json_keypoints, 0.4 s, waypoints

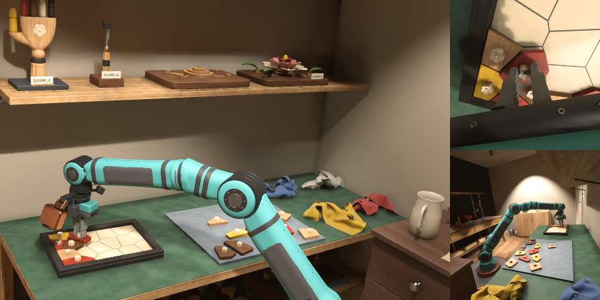R 842 518 54, 0 -1 -100, -85 -52 1, 17. Camera -676 1107 896, 76 -58 -30, -58 -81 10
{"arm": {"points": [842.4, 518.7, 173.8, 857.7, 527.8, 53.7, 826.1, 508.4, 53.9]}}

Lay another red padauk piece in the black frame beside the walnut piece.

{"arm": {"points": [842.5, 518.4, 164.2, 850.6, 523.1, 44.1, 833.5, 512.7, 44.2]}}
